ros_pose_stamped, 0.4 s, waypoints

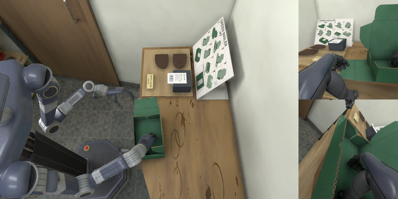R 505 -33 878, 23 -6 -97, 33 94 2, 72, tips 15 3 125, 21 91 125, 4 90 125, -13 91 121, -28 92 108. L 400 229 920, 44 -53 -72, -89 -34 -30, 70, tips 15 -5 125, 21 -90 126, 4 -89 125, -12 -90 122, -27 -91 108. Base. Camera 564 -340 2022, -2 46 -89, 99 -11 -8
right_pose: {position: {x: 0.5050, y: -0.0326, z: 0.8779}, orientation: {x: 0.169, y: 0.978, z: -0.011, w: 0.117}}
right_gripper: {position: 0.0723}
right_thumb: {thumb_x: 0.0150, thumb_y: 0.0034, thumb_z: 0.1245}
right_index: {index_x: 0.0211, index_y: 0.0910, index_z: 0.1254}
right_middle: {middle_x: 0.0043, middle_y: 0.0903, middle_z: 0.1249}
right_ring: {ring_x: -0.0127, ring_y: 0.0910, ring_z: 0.1215}
right_little: {little_x: -0.0279, little_y: 0.0925, little_z: 0.1080}
left_pose: {position: {x: 0.4004, y: 0.2285, z: 0.9205}, orientation: {x: 0.732, y: -0.571, z: 0.363, w: 0.078}}
left_gripper: {position: 0.0697}
left_thumb: {thumb_x: 0.0152, thumb_y: -0.0047, thumb_z: 0.1245}
left_index: {index_x: 0.0210, index_y: -0.0901, index_z: 0.1257}
left_middle: {middle_x: 0.0040, middle_y: -0.0887, middle_z: 0.1253}
left_ring: {ring_x: -0.0121, ring_y: -0.0897, ring_z: 0.1218}
left_little: {little_x: -0.0271, little_y: -0.0911, little_z: 0.1083}
base: {forward: 0.0000, left: 0.0000, turn_left: 0.000}

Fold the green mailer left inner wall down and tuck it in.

right_pose: {position: {x: 0.5033, y: -0.0337, z: 0.8606}, orientation: {x: 0.169, y: 0.979, z: -0.008, w: 0.110}}
right_gripper: {position: 0.0577}
right_thumb: {thumb_x: 0.0220, thumb_y: 0.0171, thumb_z: 0.1246}
right_index: {index_x: 0.0216, index_y: 0.0835, index_z: 0.1259}
right_middle: {middle_x: 0.0045, middle_y: 0.0903, middle_z: 0.1249}
right_ring: {ring_x: -0.0126, ring_y: 0.0912, ring_z: 0.1215}
right_little: {little_x: -0.0278, little_y: 0.0927, little_z: 0.1084}
left_pose: {position: {x: 0.3918, y: 0.2436, z: 0.8505}, orientation: {x: 0.720, y: -0.534, z: 0.433, w: 0.096}}
left_gripper: {position: 0.0559}
left_thumb: {thumb_x: 0.0152, thumb_y: -0.0116, thumb_z: 0.1244}
left_index: {index_x: 0.0210, index_y: -0.0810, index_z: 0.1256}
left_middle: {middle_x: 0.0040, middle_y: -0.0803, middle_z: 0.1253}
left_ring: {ring_x: -0.0121, ring_y: -0.0821, ring_z: 0.1218}
left_little: {little_x: -0.0271, little_y: -0.0840, little_z: 0.1097}
base: {forward: 0.0001, left: -0.0001, turn_left: 0.000}
